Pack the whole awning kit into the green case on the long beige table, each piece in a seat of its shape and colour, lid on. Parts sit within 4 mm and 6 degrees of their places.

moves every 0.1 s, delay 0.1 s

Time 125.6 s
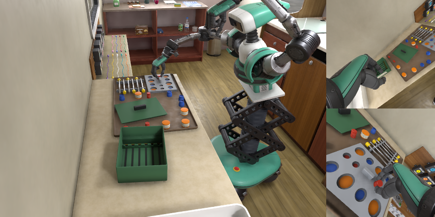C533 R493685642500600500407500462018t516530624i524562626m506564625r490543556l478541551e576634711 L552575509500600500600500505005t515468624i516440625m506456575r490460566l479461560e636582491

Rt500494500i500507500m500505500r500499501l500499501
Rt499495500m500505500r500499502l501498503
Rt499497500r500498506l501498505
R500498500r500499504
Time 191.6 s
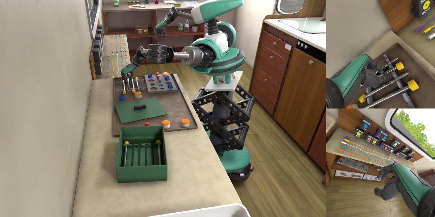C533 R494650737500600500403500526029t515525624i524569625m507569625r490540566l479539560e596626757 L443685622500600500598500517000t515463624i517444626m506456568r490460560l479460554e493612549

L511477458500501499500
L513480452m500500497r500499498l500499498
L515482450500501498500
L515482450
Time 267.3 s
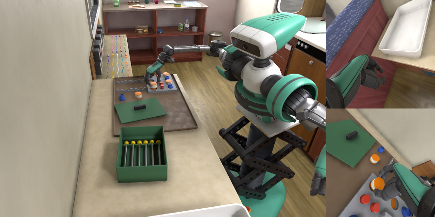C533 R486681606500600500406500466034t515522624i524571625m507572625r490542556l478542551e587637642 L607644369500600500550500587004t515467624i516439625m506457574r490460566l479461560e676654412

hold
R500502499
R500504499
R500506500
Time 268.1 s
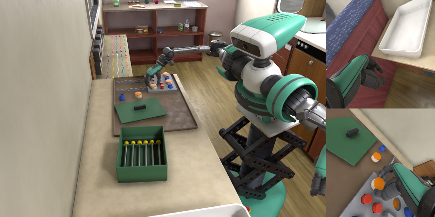C533 R485684606500600500406500466036t516521625i524571625m506572626r490542556l478542551e587637642 L607644369500600500550500587004t515467624i516439625m506457574r490460566l479461560e676654412

R500502500t499499500i500502500m500502500
Rt500498500i500503500m500503500
Rt500495500i500506500m500505500r500499501l500499501
Rm500505500r501497503
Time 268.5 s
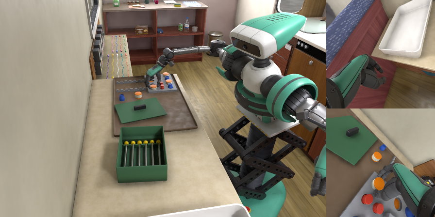C533 R485685606500600500406500466041t515519625i524575625m507575626r490542556l478542551e587637642 L607644369500600500550500587004t515467624i516439625m506457574r490460566l479461560e676654412

Rr500498506l501498505
Rl501499504
R500498500r500500503
R498489498r500500502l501499503
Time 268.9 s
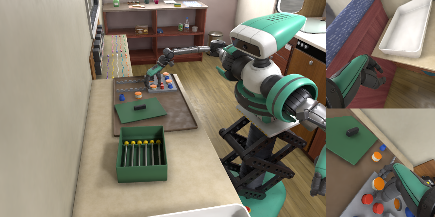C533 R485685606500600500406500466049t515515625i524579625m507579626r490540562l479540555e587637642 L607644369500600500550500587004t515467624i516439625m506457574r490460566l479461560e676654412

R492480495t500504500i500497500m500496500r500500504l500499504
R478478487t500503499i500499500m500498499l500500503
R464481479t501508499i499496500m500496499r500501501l500501501
R456489473t500500499i500499500m500499500r500500501l500500501
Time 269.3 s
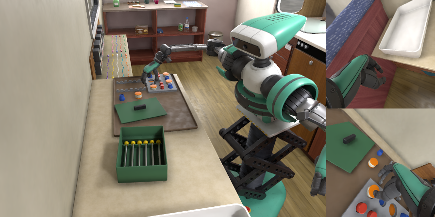C533 R479677602500600500406500466044t515518624i524577625m507577625r490540566l478539559e582635642 L608644369500600500550500587004t515467624i516439625m506457574r490460566l479461560e676654412

R453497471t500504500i500497500m500497500r500500499l501500500
R452500471t500500501m500498500r500500501
R452500472t500503500i500497500r500500499
R452501472t500499500i500499500r500500501e453485470
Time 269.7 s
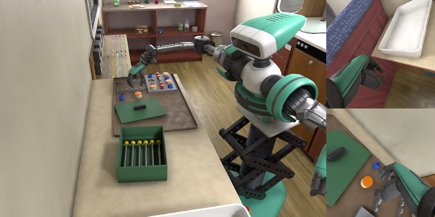C533 R458676589501600500406501466038t515521624i524574625m507574625r490540566l479539559e560629635 L607644369500600500550500587004t515467624i516439625m506457574r490460566l479461560e676654412

R455503473
R465505480i500501500
R479511487
R490508495
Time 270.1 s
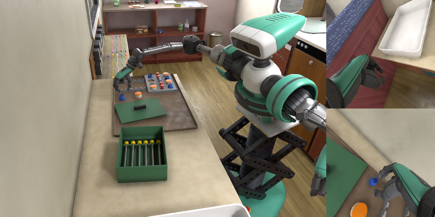C533 R441678579501600500406501466038t515520624i524573625m507574625r490540566l479539559e542624621 L607644368500600500550500587004t515467624i516439625m506457574r490460566l479461560e676654412

hold
hold
hold
R499502498
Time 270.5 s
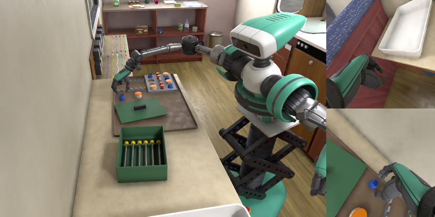C533 R440679578500600500406500466038t515520624i524574625m507574625r490540566l479539559e540625619 L607644369500600500550500587004t515467624i516439625m506457574r490460566l479461560e676654412

R497505496
R498507496
R500509499t500502500i500497500m500498500
R500510500t500505500i500495500m500495500
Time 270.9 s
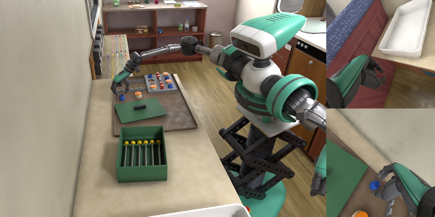C533 R439682577500600500406500466038t515520624i524574625m507573625r490540566l479539559e539625618 L607644369500600500550500587004t515467624i516439625m506457574r490460566l479461560e676654412

R500510500i500495500
R500507500t500504500i500495500m500495500
R500504500t500504500i500495500m500495500
Ri500495500m500495500
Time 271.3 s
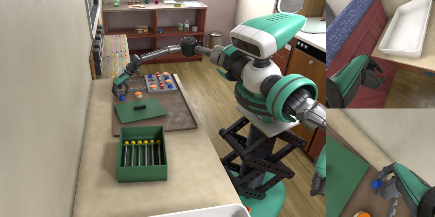C533 R439685577500600500406500466027t515525624i524567626m507567625r490540566l479539559e539626618 L607644369500600500550500587004t515467624i516439625m506457574r490460566l479461560e676654412

Rt500504500i500494500m500495500
Rt500499500i500494500m500498500
Rt500501500i500499500
R501498501t500507498i499498499m500498499r500500499
